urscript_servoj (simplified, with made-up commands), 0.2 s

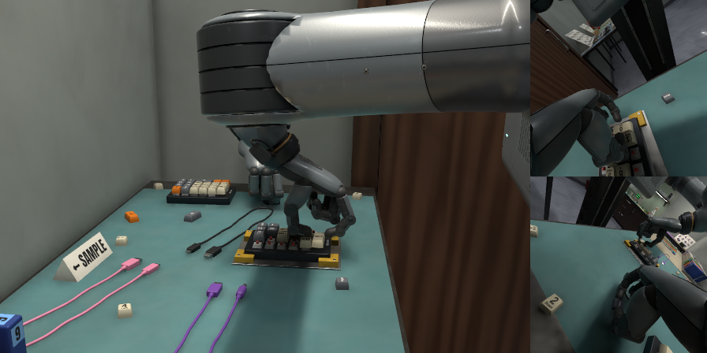R joints 60 69 -69 71 127 -89 -112, 534 -366 2, 1 1 -100, -51 86 0, 4, tips 17 31 107, 25 59 109, 6 44 69, -13 41 61. L joints 84 22 -81 92 122 -73 -81, 381 -125 34, 0 0 -100, 93 37 1, 10, tips 17 -27 107, 25 -63 109, 6 -44 66, -13 -42 59. Torso joints 580. Camera 243 672 348, 26 -93 -26, -96 -27 0
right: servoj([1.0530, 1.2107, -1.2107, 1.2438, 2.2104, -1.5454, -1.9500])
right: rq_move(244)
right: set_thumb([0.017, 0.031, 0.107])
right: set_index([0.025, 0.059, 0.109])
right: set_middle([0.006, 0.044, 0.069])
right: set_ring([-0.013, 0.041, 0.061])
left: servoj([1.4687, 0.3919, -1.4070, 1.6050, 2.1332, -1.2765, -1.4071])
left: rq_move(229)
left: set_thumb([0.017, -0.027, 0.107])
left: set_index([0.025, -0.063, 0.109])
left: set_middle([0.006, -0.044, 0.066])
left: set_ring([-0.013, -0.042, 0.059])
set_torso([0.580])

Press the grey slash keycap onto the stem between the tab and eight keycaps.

right: servoj([1.0635, 1.2291, -1.2004, 1.2628, 2.2160, -1.5595, -1.9340])
right: rq_move(255)
right: set_thumb([0.018, 0.034, 0.106])
right: set_index([0.025, 0.055, 0.107])
right: set_middle([0.006, 0.044, 0.068])
right: set_ring([-0.013, 0.041, 0.060])
left: set_thumb([0.017, -0.027, 0.108])
